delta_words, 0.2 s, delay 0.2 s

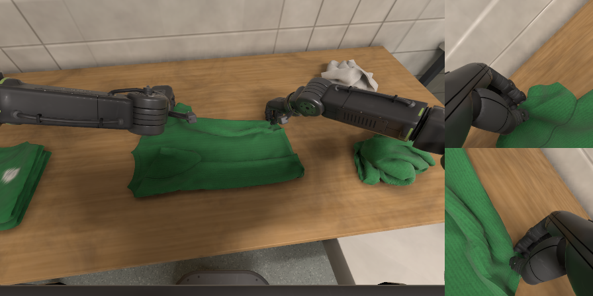R 161 522 464, 0 100 -1, -48 1 88, 0, tips 13 39 101, 15 51 105, 3 49 105, -10 45 102, -24 47 92. L -142 421 420, -5 95 30, 9 30 -95, 0, tips 12 -39 102, 19 -49 106, 4 -48 105, -10 -41 102, -24 -43 92. Base. Head 0 55. Camera 1334, 0 82 57, 100 0 0

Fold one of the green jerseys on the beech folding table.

R right 2 down 3 near 1 tipaway 0t504520488i502481493m501493497r500499500l501499500 L away 1t504476486i497520491m500509496r500500500l500499500 B500500500
